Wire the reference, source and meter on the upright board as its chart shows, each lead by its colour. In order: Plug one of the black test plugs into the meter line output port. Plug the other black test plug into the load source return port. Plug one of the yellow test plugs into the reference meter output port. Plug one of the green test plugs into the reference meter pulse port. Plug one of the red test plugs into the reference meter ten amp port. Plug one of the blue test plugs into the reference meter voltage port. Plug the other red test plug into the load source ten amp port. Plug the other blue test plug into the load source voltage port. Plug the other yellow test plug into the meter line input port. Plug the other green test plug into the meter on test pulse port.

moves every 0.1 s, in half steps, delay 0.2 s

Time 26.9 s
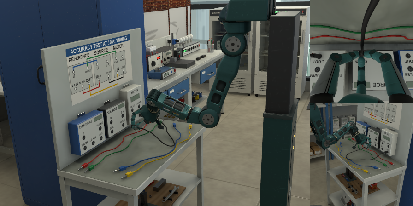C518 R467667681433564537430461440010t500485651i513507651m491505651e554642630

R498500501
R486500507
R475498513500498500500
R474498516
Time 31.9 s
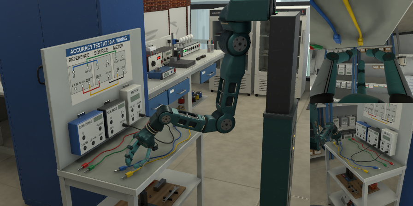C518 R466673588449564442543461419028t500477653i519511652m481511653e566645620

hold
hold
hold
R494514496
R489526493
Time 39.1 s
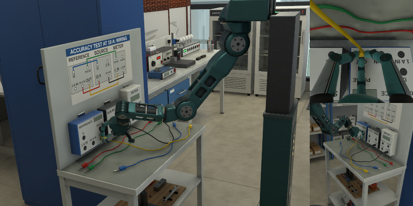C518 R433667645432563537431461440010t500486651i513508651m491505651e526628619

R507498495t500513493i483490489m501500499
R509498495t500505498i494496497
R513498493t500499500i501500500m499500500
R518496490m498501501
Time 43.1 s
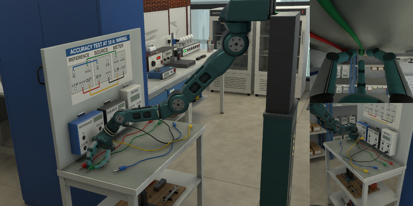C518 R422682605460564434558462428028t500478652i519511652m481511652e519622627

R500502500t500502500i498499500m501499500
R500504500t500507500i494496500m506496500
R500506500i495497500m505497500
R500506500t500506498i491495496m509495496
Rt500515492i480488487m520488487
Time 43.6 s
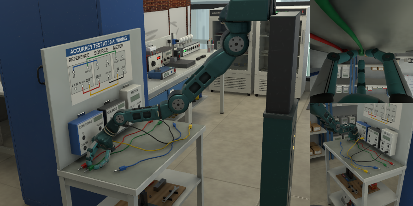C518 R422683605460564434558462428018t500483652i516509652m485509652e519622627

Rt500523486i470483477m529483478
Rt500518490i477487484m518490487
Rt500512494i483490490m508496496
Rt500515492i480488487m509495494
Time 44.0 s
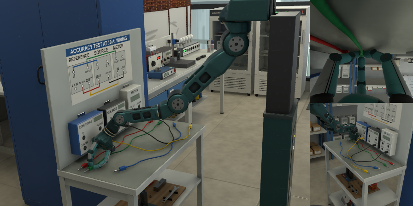C518 R422683605460564434558462428006t500486651i513508651m496502646e519622627

Rt500517491i478487486m494504506
Ri478487485m492505506
Rm491505507
Rm492505505
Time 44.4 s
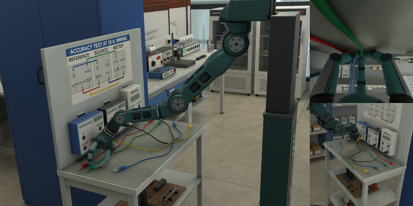C518 R422683605460564434558462428010t500486651i513508651m491505650e519622627

Rm499500500
Rm503498498
hold
hold
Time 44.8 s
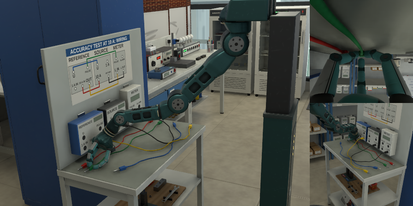C518 R422683605460564434558462428012t500486651i513508651m488507652e519622627

hold
hold
R511482494
R521464488
R527454486
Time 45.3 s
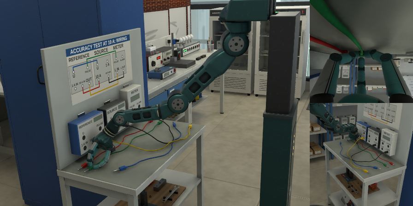C518 R423682605460564434558462428010t500486651i513508651m490506651e520623626

R527448486499502498500
R525438491499510492500
R521424499499522485500
R519406506499538479500
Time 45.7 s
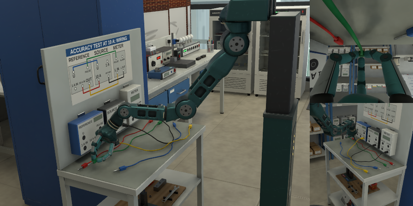C518 R429670602459565436554461426010t500486651i513508651m490506651e527629624

R519396512500550477500
R526406527502558480500
R536430540504560486500
R542458559505562496500
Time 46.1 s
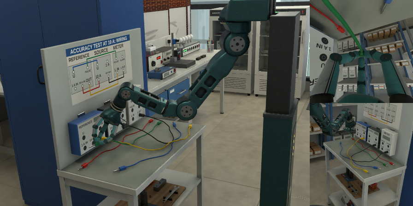C518 R434650606449572453518455412010t500486651i513508651m490506651e526628621

R547480573508562506500
R551496578512560515500
R546508575513558519500
R533526569510558518500
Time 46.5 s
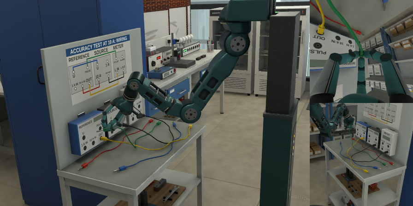C518 R444644622431571485478460411010t500486651i513508651m490506651e534633619

R518540562507560513500
R497544546504558505500
R480538528502552499500
R474526518502540499500
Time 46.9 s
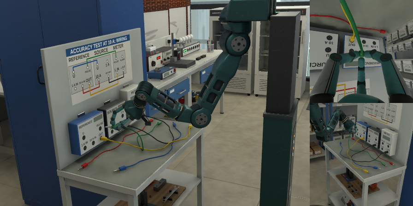C518 R448651636426564521445461426010t500486651i513508651m490506651e539636618

R479514512500526500500
R489506506500512500500
R499500503500504500500
hold
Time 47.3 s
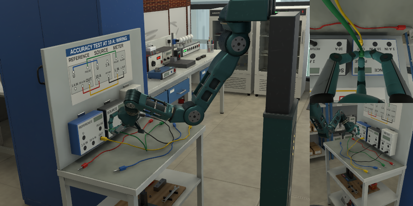C518 R444655639433564537430461440010t500486651i513508651m490506651e532632616

hold
hold
hold
R486502507
R473502514
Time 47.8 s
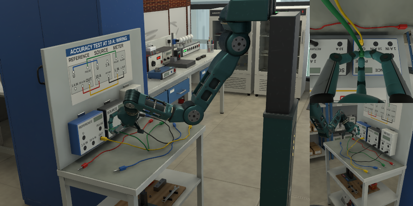C518 R444655639433564537430461440010t500486651i513508651m490506651e532632616

R470500517
R474500516
R477498512
R479498512
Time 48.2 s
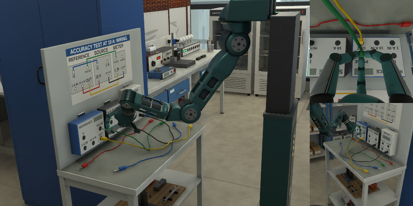C518 R439655642433564537430461440010t500486651i513508651m490506651e528629617

R477498512
R473498514
R471500514500500500500
R467498516
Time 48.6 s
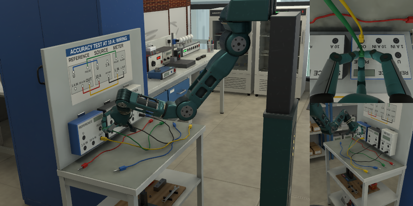C518 R435655644433565537430462440010t500486651i513507651m490506651e524626618

R475502513
R487500507
R498502501
R507502495m495503502
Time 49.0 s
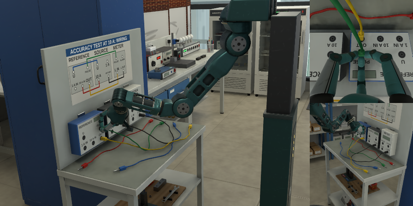C518 R432655646433565537430462440008t500485651i512507650m493504649e522624619

R509502495m495503502
Rm495503502
hold
hold
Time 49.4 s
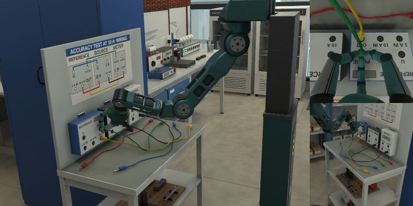C518 R432655646433564537430461440009t500485651i512507650m491505650e523626619

R508500497t500509496i489493494m498501501
R511500494t500500499i499500500m501500500
R513500493t500499500i501500500m499500500
R514502493t500499500i501501500m499501500
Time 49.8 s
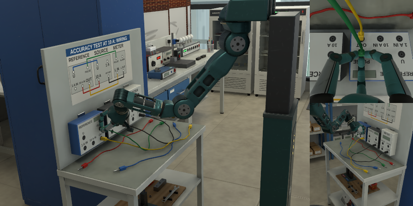C518 R432655646432564537430461440011t500485651i513507651m491505650e523626618

Ri500500499
hold
Rt500501499
hold
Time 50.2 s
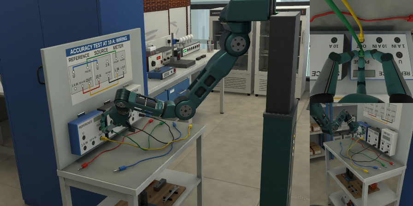C518 R434655644433564537430461440014t500483652i515509651m490506650e524627618

Rt500499500i503502501m499501502
R500498500t500498501i503502502m500500502
R498498501m501499502
R498500501t500509496i488493494m511494493
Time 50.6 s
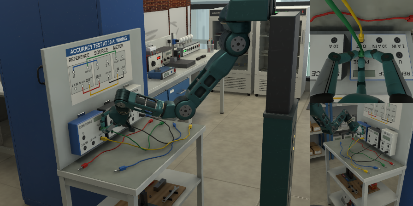C518 R434655644433564537430462440016t500482652i516509651m489507651e524627618

R500500500t500521489i474485483m523486482
R502500499t500529483i466480473m531482472
Rt500526484i469482476m526485478
Rt500523486i473484480m521488484
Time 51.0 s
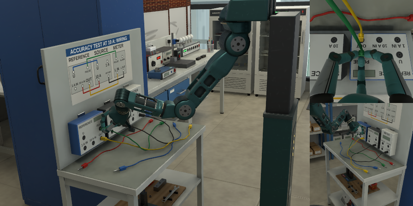C518 R434654645433564537430461440007t500485651i513507650m495503648e524626618

Rt500526484i470483476m522487482
hold
Rm503498499
Rm493504505
Rm492504506
hold
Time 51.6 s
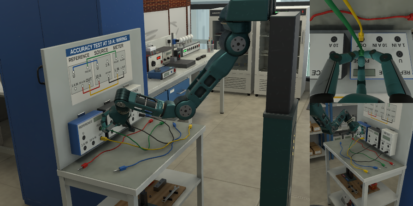C518 R434654645432564537430461440006t500486651i512507651m495503648e524627618

Rm497502502
Rm502499499
hold
hold
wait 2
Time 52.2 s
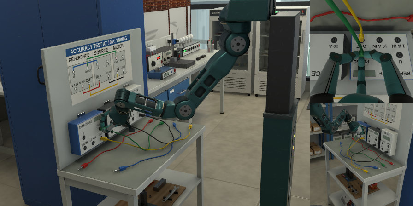C518 R434655645433564537430462440009t500486651i512507650m491505652e524627618

R496500501
R491500505
R486498507
R482498509
R479500512
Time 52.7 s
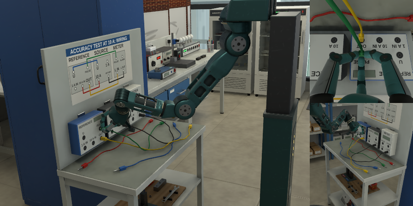C518 R434655645433565537430462440009t500486651i512507650m491505652e523626618

R477500512
hold
R484500508m502499498
Rm504498496
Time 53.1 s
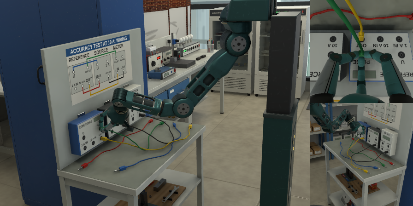C518 R432655646434565537430462440009t500486651i512507650m491505652e522624619

R486500507m505497495
R494500502m506497495
R504500499m505497497
R504500499m505497499
R504500499
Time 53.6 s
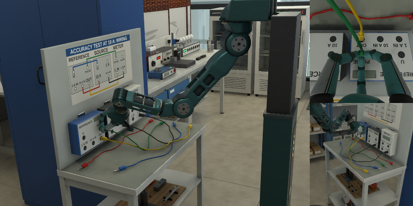C518 R432655645433565537430462440007t500486651i512507650m494504648e523625619

Rm499501502
Rm498501503
Rm497502504
Rt500517491i479488486m498501502
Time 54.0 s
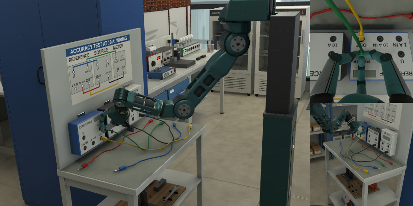C518 R433655645433564537430461440007t500486651i512507650m494504649e523626619

R505500496t500504498i495497497m502499498
R507500495t500499500i501500500m502499497
R511498494t500499500i501501500m501500498
R519494489t500499500i501501500m498501499
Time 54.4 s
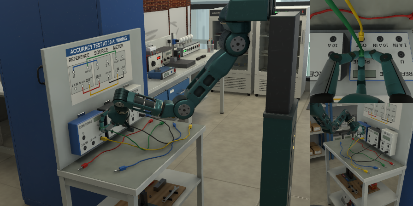C518 R433655645433564537430461440009t500485651i513508651m492504651e523626618

R532482478501498502500t500498499i501501499
R538476463501490504500t500493500i506503500m490506501
R532478442504474505500t500487501i511506501m484509502
R514488421505462502500t500489501m485509502
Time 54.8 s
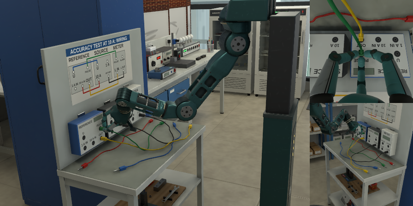C518 R438652641432564536431461439013t500483651i515509651m492505649e529630617

R480506407503456497500m489506502
R448524406499454492500
R429540415497454492500m497502501
R424556429499454498500
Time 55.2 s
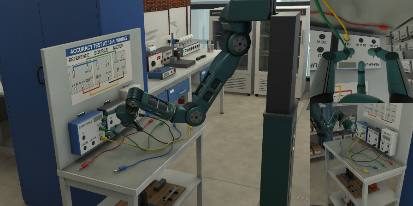C518 R437651623424563516452463421040t500471652i525514652m476514652e531631612

R428570447498456501500i501500500
R437574465496460501500
R452562479497470503500t500499500
R468544488497480503500
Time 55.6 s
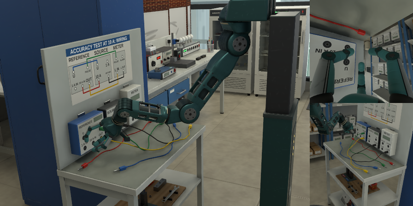C518 R421665608425565490480463409043t500470652i526515652m474515652e524626612

R486522496498490501500
R496504501
hold
hold
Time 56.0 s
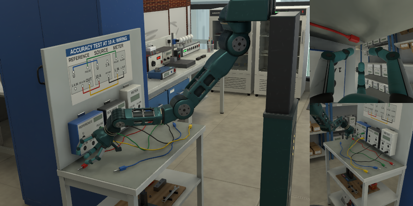C518 R415672605426564479492462408044t500470652i526515652m474515652e521624613

hold
R482514509500506500500t500499500i501501500m499501500
R469524513500512500500
R474524511500510500500
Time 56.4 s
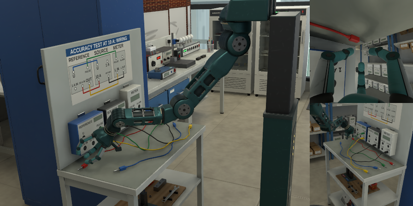C518 R415673605426564480492462408044t500469652i526515652m474515652e520622612

R489524506
R497524503
R500520500
R500512500
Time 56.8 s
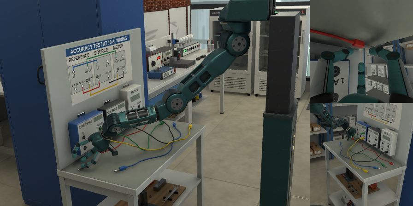C518 R410678608425564484487461409046t500469652i527516652m473516652e513615612

hold
hold
hold
hold
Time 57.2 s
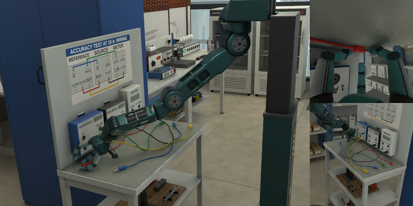C518 R410681608425564484487462409046t500469652i527516652m473516652e512613611

hold
R502500499
hold
R502500499
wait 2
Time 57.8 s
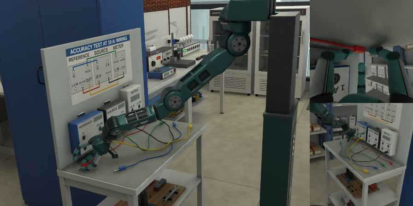C518 R410681608425564484487462409046t500469652i527516652m473516652e513614611

hold
R505500502500492500500t500504500i496498500m504498500
R512502504500480500500
R517502507500470500500t500504500m504498500
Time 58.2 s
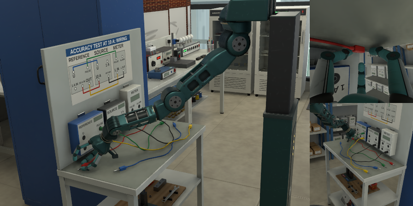C518 R411681608425564482489462408045t500469652i527515652m473515652e514616612

R520502508500464500500t500501500i499500500m501500500
R522504509500460500500t500507498i491495497m509495497
R520504508498462501500t500501500i499499500m502499500
R515502505500470500500t500505498i493496497m507496497
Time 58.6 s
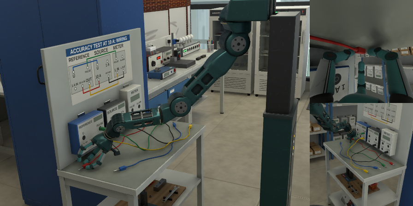C518 R415681609433565464513462408036t500473652i523513652m478513652e521624618

R510500505501480502500t500512495i485492493m515491492
R505500502501490502500t500501500i499500500m501499500
R503502501500496500500t500504499i495497498m505497498
Rt500492504i510506505m489506505
